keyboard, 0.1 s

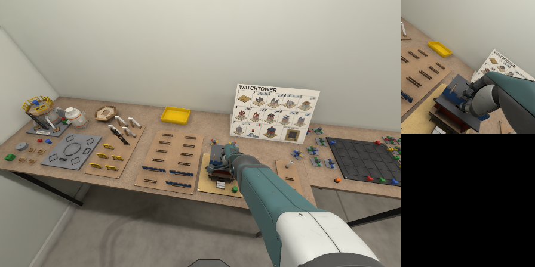R 94 562 317, -13 99 8, 18 -5 98, 0, tips 15 40 124, 25 53 126, 6 54 125. Base. Head 91 50. Camera 732, 0 77 64, 100 0 0

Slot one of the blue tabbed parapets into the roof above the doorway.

> f1
